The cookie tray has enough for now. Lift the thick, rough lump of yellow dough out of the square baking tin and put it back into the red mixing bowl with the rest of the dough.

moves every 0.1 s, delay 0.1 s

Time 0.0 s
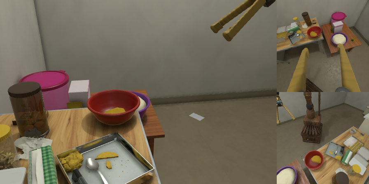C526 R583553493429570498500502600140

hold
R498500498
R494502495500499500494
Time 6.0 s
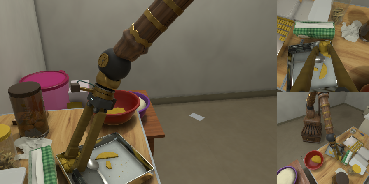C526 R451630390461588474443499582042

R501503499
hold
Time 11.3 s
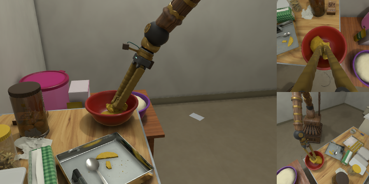C526 R478620462452586482465500594004

hold
R500501500
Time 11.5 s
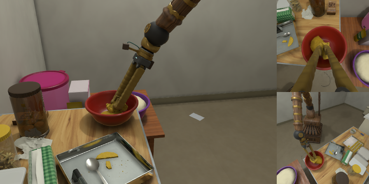C526 R478620462452586482465500594015

hold
hold
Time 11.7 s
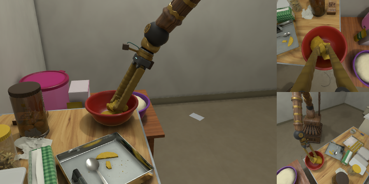C526 R478621462452586482465500594037

hold
hold
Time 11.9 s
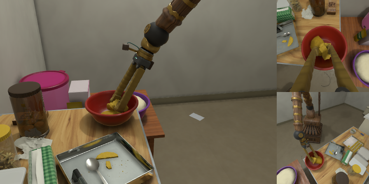C526 R478621462452586482465500594046

hold
R502495500
R504490501
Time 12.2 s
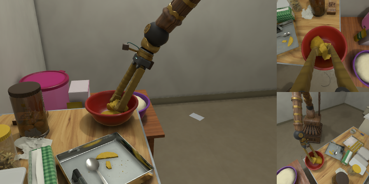C526 R478620462452586482465500594046

R507483503
R509477504
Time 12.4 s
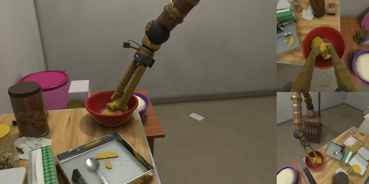C526 R480617463452586482465500594046

R511471504
R513469505500500499510
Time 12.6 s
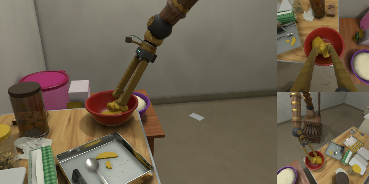C526 R482611463451586482465499594046

R514467506
R515464506500500500523
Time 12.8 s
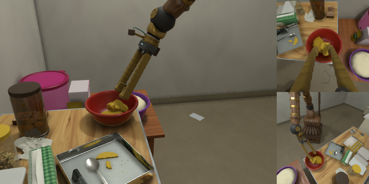C526 R484605464452586482465500594046

R516460506
R517459506500499499531
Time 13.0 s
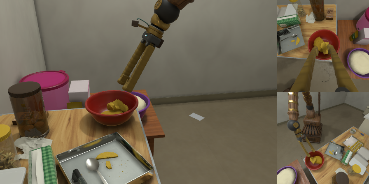C526 R488597466451586483465499594048

R516463506
R513470505499500500521
